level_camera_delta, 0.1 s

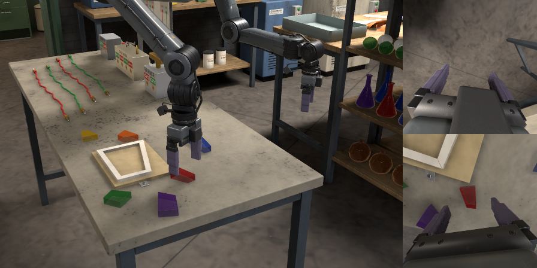R -50 618 1122, 0 100 0, 56 0 83, 94. L 402 660 1658, 0 100 0, -36 0 -93, 94. Base. Camera 674, 0 43 90, 100 1 0

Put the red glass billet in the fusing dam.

R501503500 L500504500500500500500 B500500500
